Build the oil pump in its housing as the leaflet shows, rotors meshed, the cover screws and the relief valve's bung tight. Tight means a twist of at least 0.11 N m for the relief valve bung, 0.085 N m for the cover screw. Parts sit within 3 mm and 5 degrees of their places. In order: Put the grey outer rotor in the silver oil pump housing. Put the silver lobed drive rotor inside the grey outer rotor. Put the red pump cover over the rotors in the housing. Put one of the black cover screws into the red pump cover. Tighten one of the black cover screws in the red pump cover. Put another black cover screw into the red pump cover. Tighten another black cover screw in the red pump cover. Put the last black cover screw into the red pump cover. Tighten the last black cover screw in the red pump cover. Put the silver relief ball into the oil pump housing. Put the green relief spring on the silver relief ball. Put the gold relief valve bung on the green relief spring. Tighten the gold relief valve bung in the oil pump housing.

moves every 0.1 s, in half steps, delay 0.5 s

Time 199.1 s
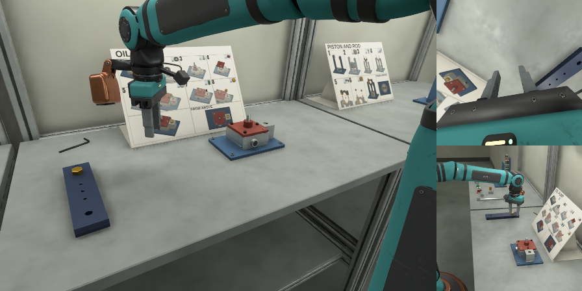C526 R458566398500600500495500400040

R408532462
R440524475
R471514488
R490504495
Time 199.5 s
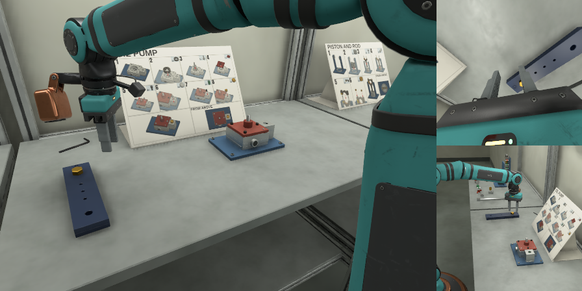C526 R434572389500600500505500400040

hold
hold
hold
hold
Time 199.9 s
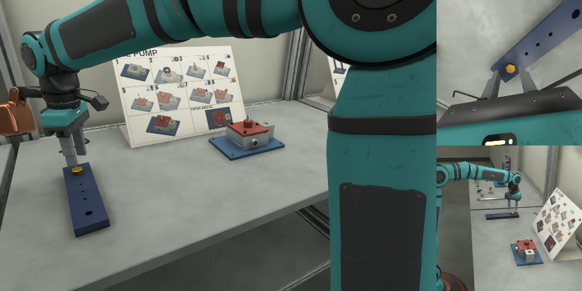C526 R421577384500600500505500400040

hold
R503498501
hold
hold
R503498501
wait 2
R504510499502502499500
R503520497502506499500
R501530497500506500500
